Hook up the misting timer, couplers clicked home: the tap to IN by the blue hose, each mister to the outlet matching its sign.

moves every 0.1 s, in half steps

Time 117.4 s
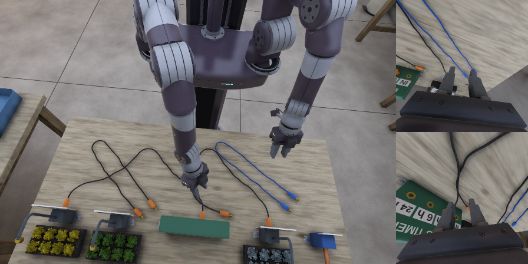C563 R515707285524592469559512580034e490589331 L586689318503594466599500510034e574571362

R584518437494458502500e519532487 Le500498496
R571512444494466500500
R559510454496472498500
R546508463496476498500
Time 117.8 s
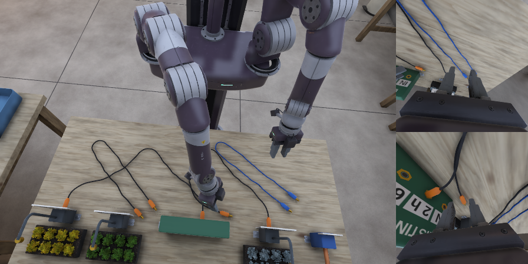C563 R529711275530591473538514591034e497598325 L586690318503594466599500510034e574570362

R528504474496484500500 L498498502
R511500487
hold
R498496500500500498500
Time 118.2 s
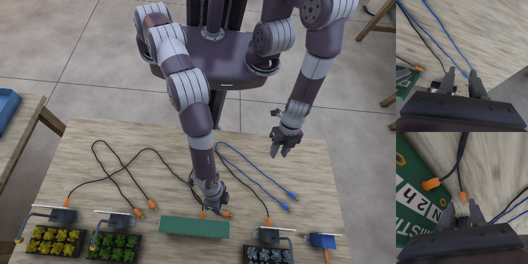C563 R532711272531591473534516593034e499600323 L586689318503594466599500510034e574570361

hold
hold
hold
hold
R496498502
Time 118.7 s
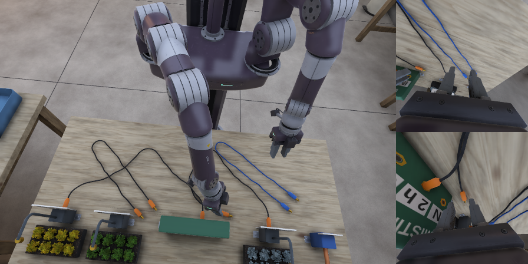C563 R532711272532591474534515593034e499601323 L586690318503594466599500510034e574570361

L496498502
hold
hold
hold
R504512500500498500491
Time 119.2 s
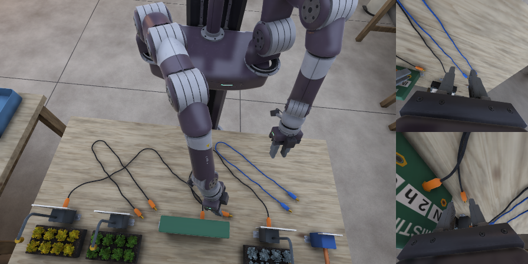C563 R532711272532591474534515593034e498601323 L586690318503594466599500510034e574570361

R512526495498494500500
R516534493498494500500
R516534493498494500500
R512530495
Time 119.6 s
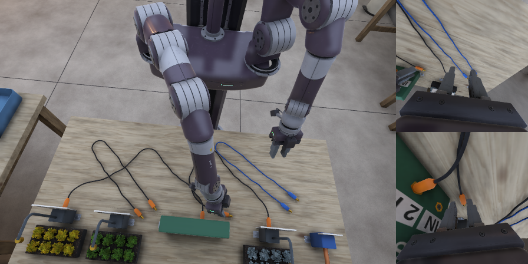C563 R535718270532591474530516594025e500609323 L586690318503594466599500510034e574570361

R508526496500498500500
R506524498
R504522498
R502512498
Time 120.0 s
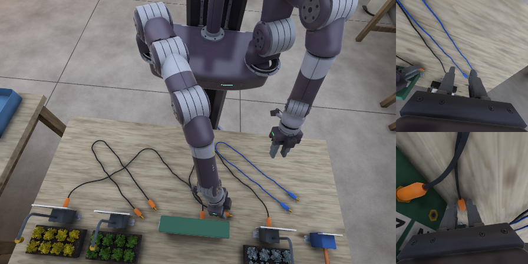C563 R536724269532591475529516595025e501616323 L586689318503594466599500510034e574570362

R500504500
R498498502
hold
hold
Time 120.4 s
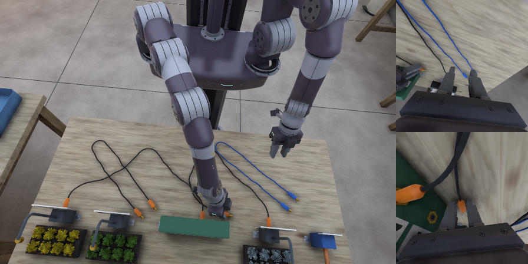C563 R537725269532591475529516594025e501617323 L586690318503594466599500510034e574570361

R498498502500500500475
hold
hold
hold
